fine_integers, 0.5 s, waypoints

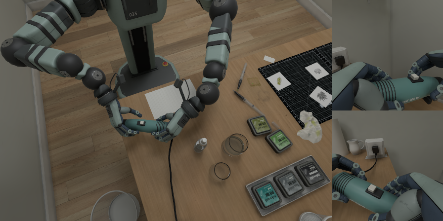R 577 -175 100, 33 67 -66, 86 -51 -8, 47, tips 13 9 105, 17 69 106, 3 69 105, -10 73 102. L 617 -117 108, -36 -68 -64, -83 55 -12, 37, tips 11 -14 104, 17 -64 106, 2 -63 105, -10 -66 102. Camera 804 -156 668, -38 15 -91, 37 93 0
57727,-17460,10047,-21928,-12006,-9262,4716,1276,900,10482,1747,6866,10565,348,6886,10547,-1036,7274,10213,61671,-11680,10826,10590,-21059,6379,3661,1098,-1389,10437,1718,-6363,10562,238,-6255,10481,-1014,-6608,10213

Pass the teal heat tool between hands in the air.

57679,-17448,10072,-21927,-12006,-9260,3828,1288,1821,10486,1747,6825,10467,351,6852,10543,-1033,7257,10213,61661,-11687,10895,10575,-21026,6405,2215,1599,-4889,9238,1692,-4378,10049,325,-5108,10147,-969,-6142,10145
